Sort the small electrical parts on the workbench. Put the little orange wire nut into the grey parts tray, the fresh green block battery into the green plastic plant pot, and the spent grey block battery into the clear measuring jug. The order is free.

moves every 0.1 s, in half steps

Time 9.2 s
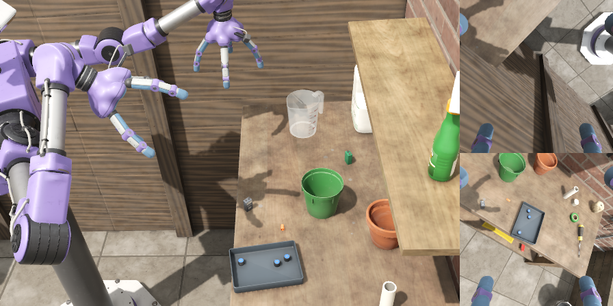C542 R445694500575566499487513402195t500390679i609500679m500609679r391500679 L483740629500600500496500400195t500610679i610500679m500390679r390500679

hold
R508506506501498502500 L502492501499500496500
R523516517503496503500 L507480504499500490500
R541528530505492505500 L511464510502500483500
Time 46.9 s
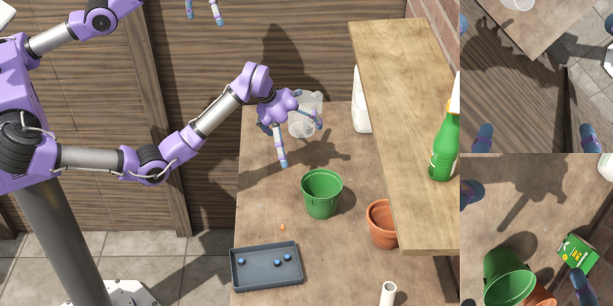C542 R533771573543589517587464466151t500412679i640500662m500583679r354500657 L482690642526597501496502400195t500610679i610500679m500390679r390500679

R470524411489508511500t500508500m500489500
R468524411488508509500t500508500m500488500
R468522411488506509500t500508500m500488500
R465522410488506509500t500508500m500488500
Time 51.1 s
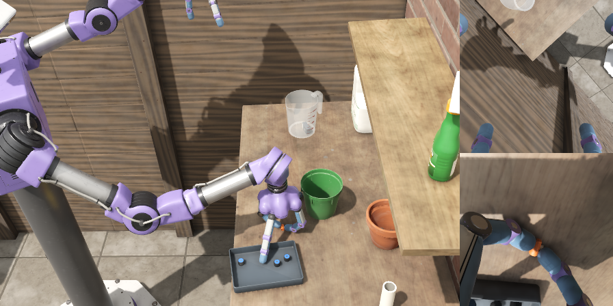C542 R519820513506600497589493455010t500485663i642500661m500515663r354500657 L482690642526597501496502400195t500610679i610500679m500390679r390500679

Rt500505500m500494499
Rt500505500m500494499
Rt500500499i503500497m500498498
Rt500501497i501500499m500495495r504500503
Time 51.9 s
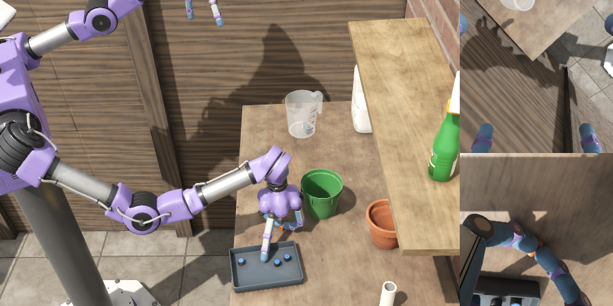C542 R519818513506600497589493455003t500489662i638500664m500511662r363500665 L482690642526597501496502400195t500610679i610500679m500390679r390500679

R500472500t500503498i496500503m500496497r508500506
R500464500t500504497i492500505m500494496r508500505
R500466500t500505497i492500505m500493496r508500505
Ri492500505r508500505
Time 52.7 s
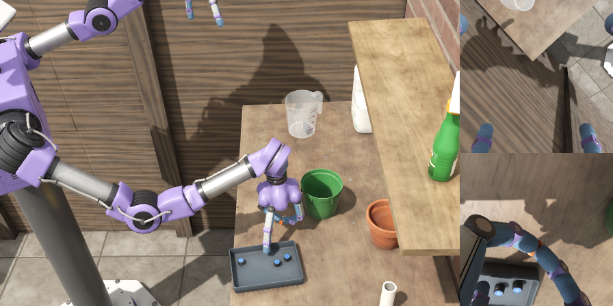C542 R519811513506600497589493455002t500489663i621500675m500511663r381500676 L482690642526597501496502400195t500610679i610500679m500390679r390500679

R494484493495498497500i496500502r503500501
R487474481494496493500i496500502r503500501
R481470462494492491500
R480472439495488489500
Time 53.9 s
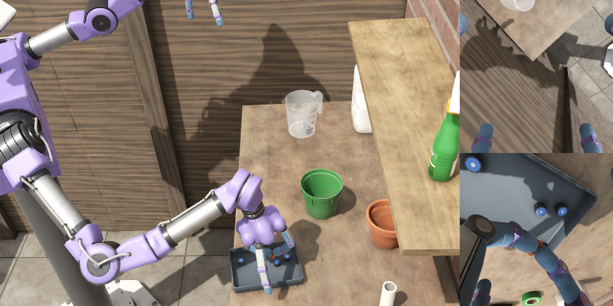C542 R511801474524597496595476483002t500489663i616500677m500511663r385500677 L482690642526597501496502400195t500610679i610500679m500390679r390500679

R496508485
R499508496
hold
hold
hold
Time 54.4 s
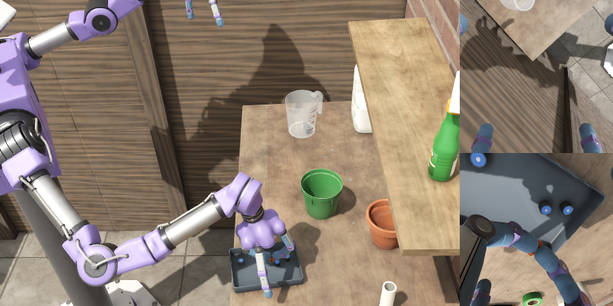C542 R510802472524597496596476484002t500489663i616500677m500511663r385500677 L482690642526597501496502400195t500610679i610500679m500390679r390500679

R501520498
R502540493
R500556494
R501556498
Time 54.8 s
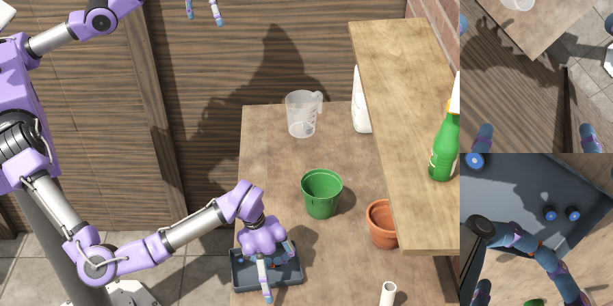C542 R510808471523597496596476484002t500489663i616500677m500511663r385500677 L482690642526597501496502400195t500610679i610500679m500390679r390500679

R500546500499502498500
R499532498
R499518498
R500510500t500504497m500495497
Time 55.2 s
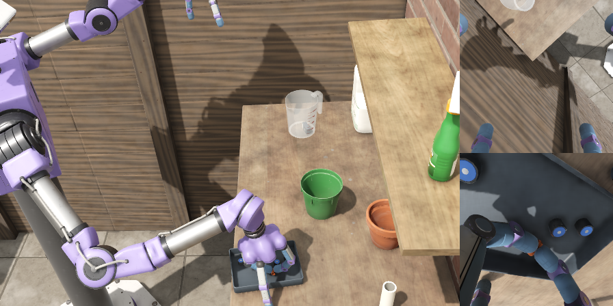C542 R510817470524597496596476483002t500489663i616500677m500511663r385500677 L482690642526597501496502400195t500610679i610500679m500390679r390500679

Rt500501499m500498499
Rt500499500m500501500
Rt500496500m500503500
Rt500495500m500506500
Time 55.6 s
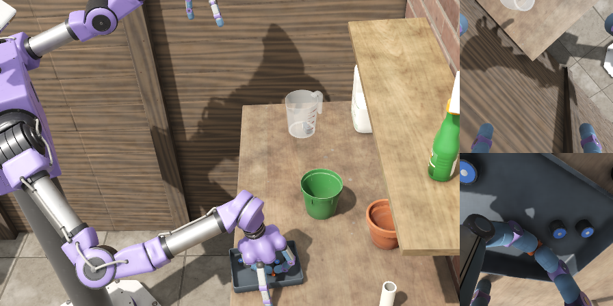C542 R510817470524597496595475483005t500487663i616500677m500512663r385500677 L482690642526597501496502400195t500610679i610500679m500390679r390500679

Rt500491500i512500493m500510500r488500494
Ri516500491r481500490
Ri528500481r480500488
Ri520500486r483500488
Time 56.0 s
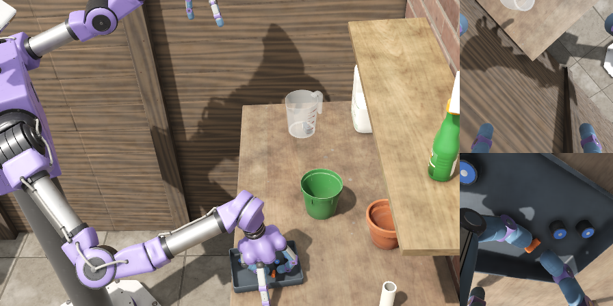C542 R510817470524597496595476483022t500479663i633500668m500521663r368500668 L482690642526597501496502400195t500610679i610500679m500390679r390500679

Rr487500490
hold
Ri502500499
Rr498500498
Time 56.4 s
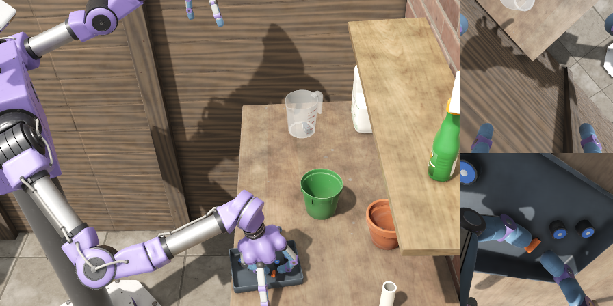C542 R510817470524597496595475483023t500479663i645500658m500522663r355500659 L482690642526597501496502400195t500610679i610500679m500390679r390500679

hold
Ri500500499
Ri502500498
Ri504500497
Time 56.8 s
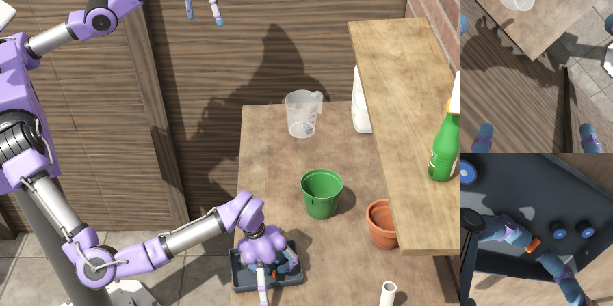C542 R510817470524597496595475483023t500479663i643500660m500522663r354500657 L482690642526597501496502400195t500610679i610500679m500390679r390500679

Ri503500497
hold
Ri501500499
hold
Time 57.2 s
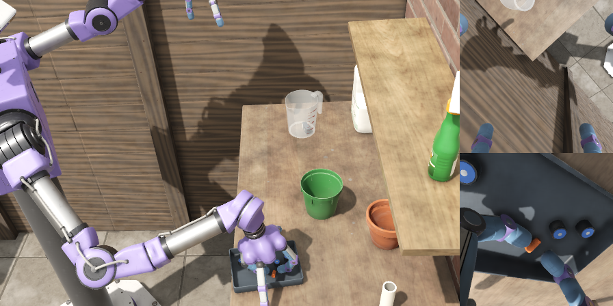C542 R510817470524597496595475483023t500479663i645500658m500522663r354500657 L482690642526597501496502400195t500610679i610500679m500390679r390500679

R500486500
R499468502t500496500m500504500
R492448502497506497500t500487502m500516505
R484436502496512493500t500481511m500523514
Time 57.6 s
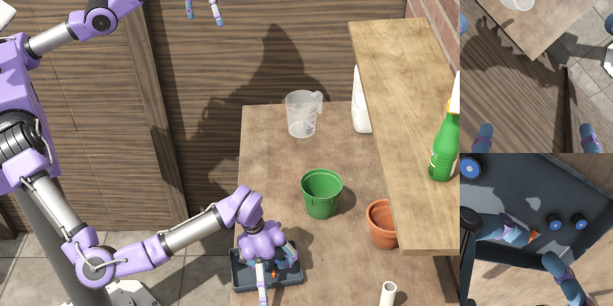C542 R510811471525597494595474482033t500473663i646500657m500526664r354500657 L482690642526597501496502400195t500610679i610500679m500390679r390500679

R476436504493516489500t500478515m500520513
R471444508491520488500m500515510
R468448511492522486500
R465450509492520486500t500496502
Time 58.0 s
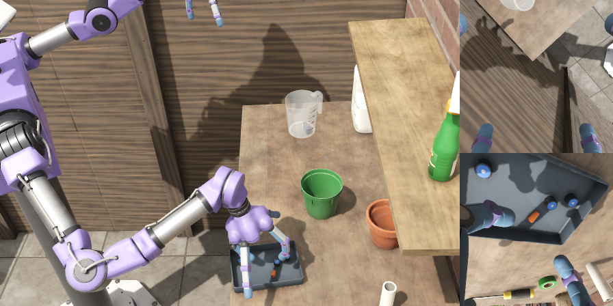C542 R504798472533593485589464471077t500452679i646500657m500548678r354500657 L482690642526597501496502400195t500610679i610500679m500390679r390500679

R467448507493518488500t500499500
R471448506495518489500t500499500
R474452503495516491500
R476460502496512493500
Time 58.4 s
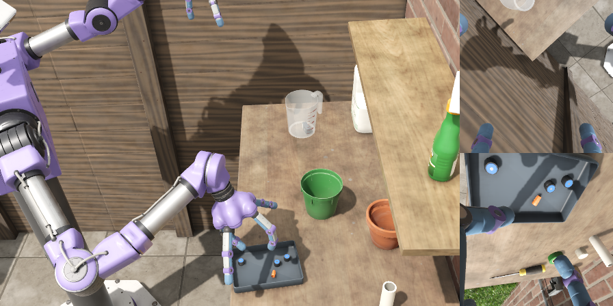C542 R498787473539589476580454461079t500451679i646500657m500549679r354500657 L482690642526597501496502400195t500610679i610500679m500390679r390500679

R480472503497508495500
R486480502497506497500
R492488500499506498500
R496494499499504498500
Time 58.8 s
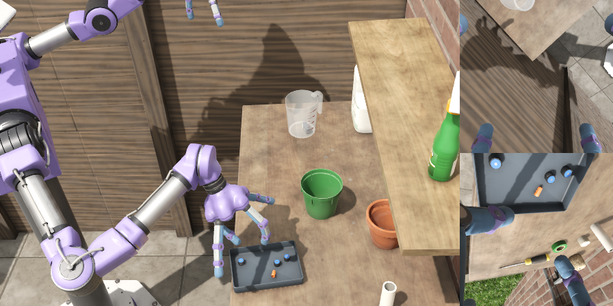C542 R495782473540587472576451458079t500451679i646500657m500549679r354500657 L482690642526597501496502400195t500610679i610500679m500390679r390500679

R498498501
hold
hold
R500500500
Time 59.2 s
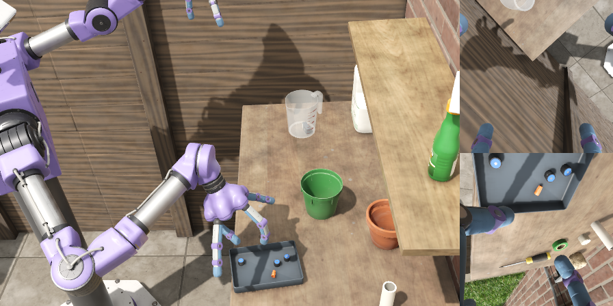C542 R494782473541587471576450458079t500451679i646500657m500549679r354500657 L482690642526597501496502400195t500610679i610500679m500390679r390500679

hold
hold
hold
hold
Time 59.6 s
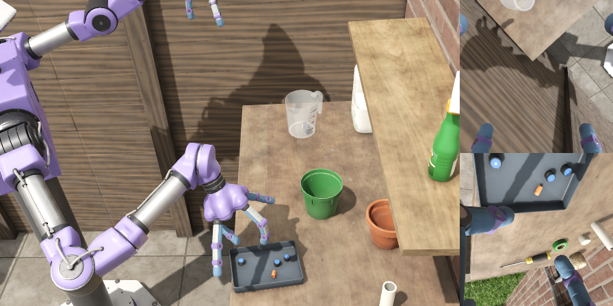C542 R494782473541587471576450458079t500451679i646500657m500549679r354500657 L482690642526597501496502400195t500610679i610500679m500390679r390500679

hold
hold
hold
hold
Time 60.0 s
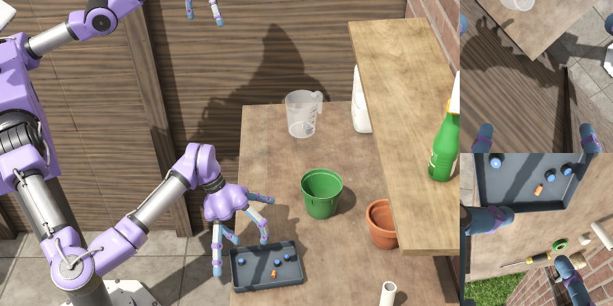C542 R494782473541587471576450458079t500451679i646500657m500549679r354500657 L482690642526597501496502400195t500610679i610500679m500390679r390500679

hold
hold
hold
hold
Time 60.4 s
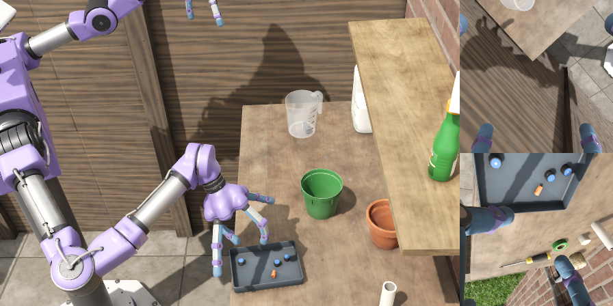C542 R494782473541587471576450458079t500451679i646500657m500549679r354500657 L482690642526597501496502400195t500610679i610500679m500390679r390500679

hold
hold
hold
hold
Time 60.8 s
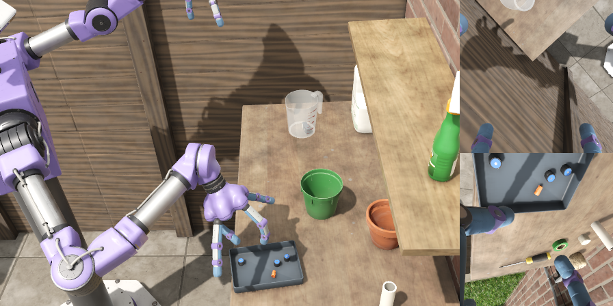C542 R494782473541587471576450458079t500451679i646500657m500549679r354500657 L482690642526597501496502400195t500610679i610500679m500390679r390500679

done
